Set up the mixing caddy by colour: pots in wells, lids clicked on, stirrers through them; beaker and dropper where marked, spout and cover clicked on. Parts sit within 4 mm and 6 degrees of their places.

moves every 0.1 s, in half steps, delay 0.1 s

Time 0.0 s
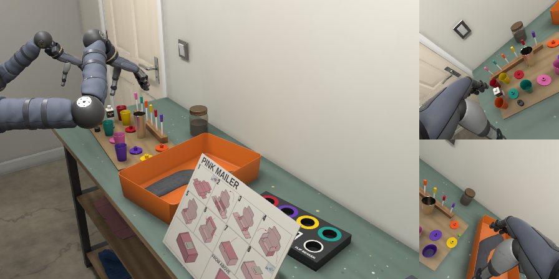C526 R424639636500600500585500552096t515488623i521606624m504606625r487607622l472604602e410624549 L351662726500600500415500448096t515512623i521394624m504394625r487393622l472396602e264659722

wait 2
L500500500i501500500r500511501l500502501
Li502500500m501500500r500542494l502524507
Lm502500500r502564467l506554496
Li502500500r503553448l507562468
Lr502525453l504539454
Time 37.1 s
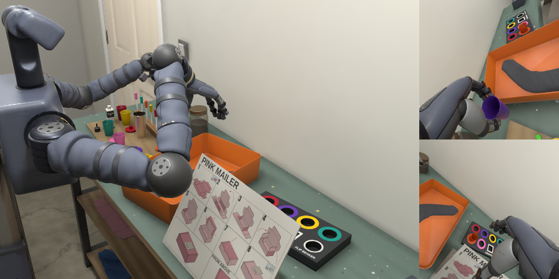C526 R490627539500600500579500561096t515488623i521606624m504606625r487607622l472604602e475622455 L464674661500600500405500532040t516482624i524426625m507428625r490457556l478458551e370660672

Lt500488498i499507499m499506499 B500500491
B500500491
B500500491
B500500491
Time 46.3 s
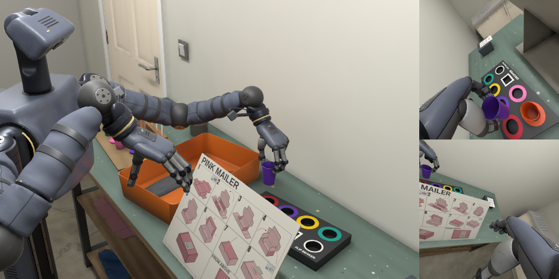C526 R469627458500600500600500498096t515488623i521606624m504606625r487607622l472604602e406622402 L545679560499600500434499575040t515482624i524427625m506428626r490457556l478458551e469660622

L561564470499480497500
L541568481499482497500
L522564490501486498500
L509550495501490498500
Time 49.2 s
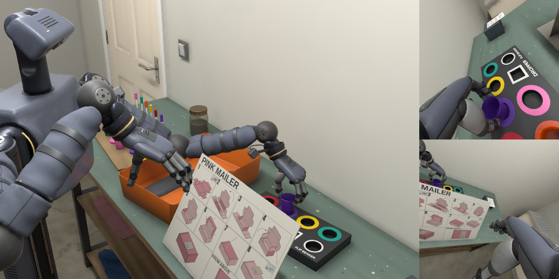C526 R469627458500600500600500499096t515488623i521606624m504606625r487607622l472604602e406622402 L558704555499600500422499562040t515483625i524427625m507428626r490457556l478458551e468677593

L500508500
hold
hold
L500498500t501490499i499505499m500504500
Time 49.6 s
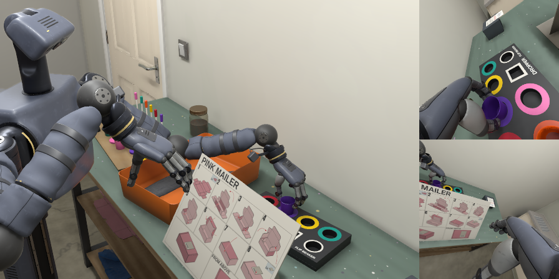C526 R469627458500600500600500499096t515488623i521606624m504606625r487607622l472604602e406622402 L558706555499600500422499562040t515483625i524427625m507428626r490457556l478458551e467677593

Lt500497500i500502500m500501500
Lt500501500i500499500m500499500
L500498500t500502500i500498500m500498499
Lt500503500i500496500m500497500
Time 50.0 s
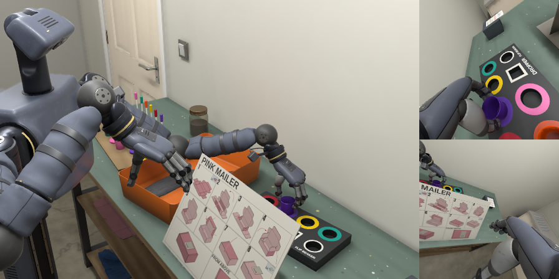C526 R469627458500600500600500499096t515488623i521606624m504606625r487607622l472604602e406622402 L558706555499600500422499562042t515484625i524426626m507427626r490457556l478458551e467677593

Lt500504500i500496500m500496500
Lt500504500i500494500m500493500r500502504l500502503
R500498500 Lt500502500i500496500l501503505
R500490500e500490500 L500490500r500502507l500501503e499490497
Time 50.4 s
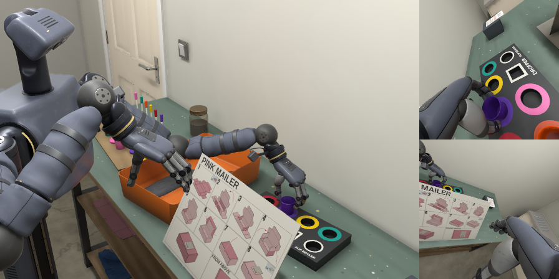C526 R469627458500600500600500499096t515488623i521606624m504606625r487607622l472604602e406622402 L558706555499600500422499562050t515488625i524422626m507423626r490457556l478458551e467677593

R500474500e500474500 L500472500t500499500r500500504l501501505e499474497
R499460502e500460500 L500458500r500500502e500462500
R497454501e502456501 L497454501r500500502l501501504e500460500
R498456499e500460500 L497458501r500500502e500460500
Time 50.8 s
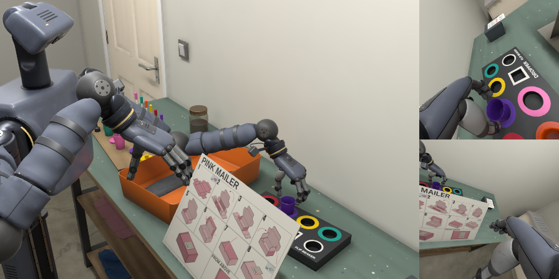C526 R469621458500600500600500499096t515488623i521606624m504606625r487607622l472604602e406617402 L558700555499600500422499562053t515488625i524419626m507419626r490459563l478461557e468672592

R500470500e498466499 L500470500e498464499
R500488500 Lr500500502e498480499
hold
hold
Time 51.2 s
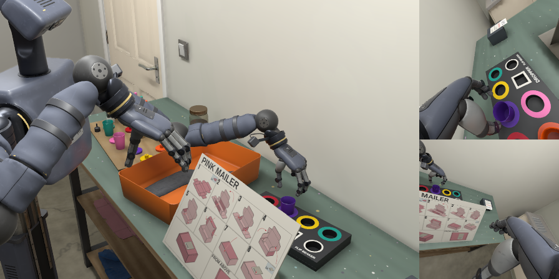C526 R469615458500600500600500499096t515488623i521606624m504606625r487607622l472604602e405610402 L558694555499600500422500562053t515487625i524419626m507419626r490459565l479461559e467665592

Lr500501501
hold
L498496504t500502500i500497500m499498500
L495490522500498500500
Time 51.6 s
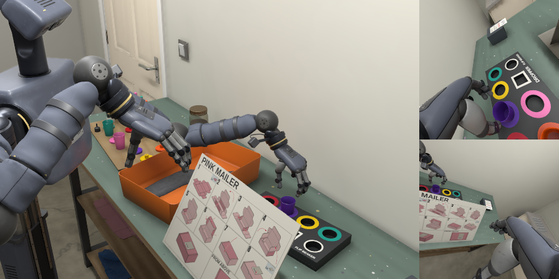C526 R469615458500600500600500499096t515488623i521606624m504606625r487607622l472604602e405610402 L558694555499600500422499562053t515487625i524419626m507419626r490460566l479461559e467665592

L491486546500494500500
L487486575498490499500m500499500
L481490594498488499500
L476494603500486500500
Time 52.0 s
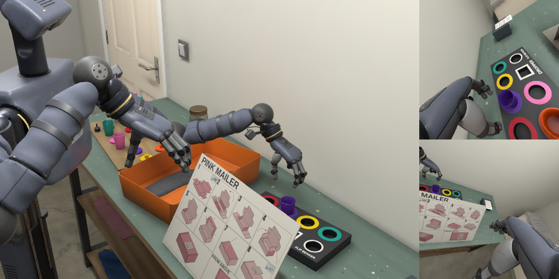C526 R469615458500600500600500499096t515488623i521606624m504606625r487607622l472604602e405610402 L555691567500600499419500558057t515489625i524417626m506417625r490460566l479461559e465667598

L473496604499486502500
L471496603500486500500
L469496602502484501500
L465498602502484501500
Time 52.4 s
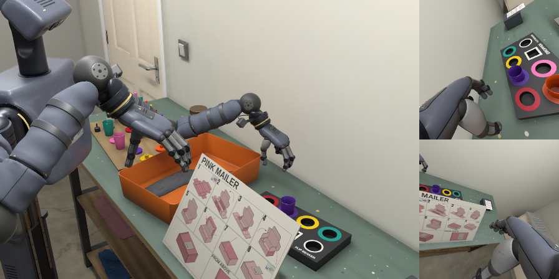C526 R469615458500600500600500499096t515488623i521606624m504606625r487607622l472604602e405610402 L549690589500600499413501549057t515489625i524417626m506417625r490460566l479461559e458670611

L461498601500484500500
L458498599500484500500
L454500598499482502500e451510542
L449500594499482502500e449510537
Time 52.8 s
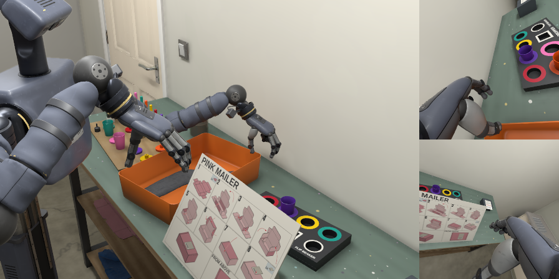C526 R469615458500600500600500499096t515488623i521606624m504606625r487607622l472604602e405610402 L541690611500600499407501537057t515489625i524417626m506417625r490460566l479461559e448672623

L446500590502482501500
L444500591502482501500
L438500589500484500500
L435500585500482500500
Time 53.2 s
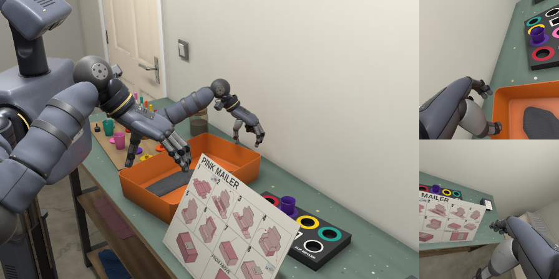C526 R469615458500600500600500499096t515488623i521606624m504606625r487607622l472604602e405610402 L528690631500600499403500524057t515489625i524417626m506417625r490460566l479461559e436674631

L430500581502482501500
L426500577501482503500
L423500574499482502500e440512507
L421500568500482500500e441514501
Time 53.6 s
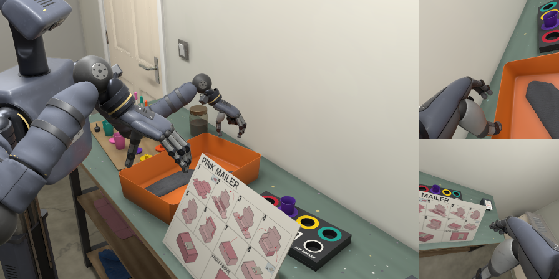C526 R469615458500600500600500499096t515488623i521606624m504606625r487607622l472604602e405610402 L513690649500600499401500511057t515489625i524417626m506417625r490460566l479461559e422676637

L418500565502482501500e440512498
L413502561501482503500
L408502557499482502500
L405500553500482500500
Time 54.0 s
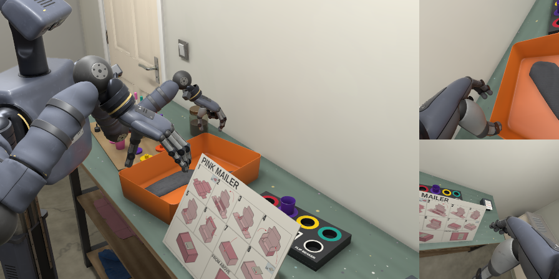C526 R469615458500600500600500499096t515488623i521606624m504606625r487607622l472604602e405610402 L494690663500600499400500497057t515489625i524417626m506417625r490460566l479461559e408679636

L403500548502482501500
L401500543501482503500
L401500538499482502500
L401500534500482500500
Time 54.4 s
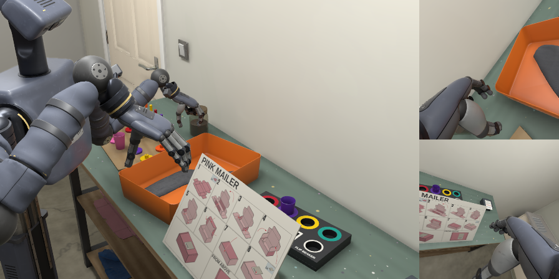C526 R469615458500600500600500499096t515488623i521606624m504606625r487607622l472604602e405610402 L473690673500600500401500483057t515489625i524417626m506417625r490460566l479461559e394680633

L398502530500482500500
L396502525499484502500
L395502522499484502500e448502465
L396502519502484501500
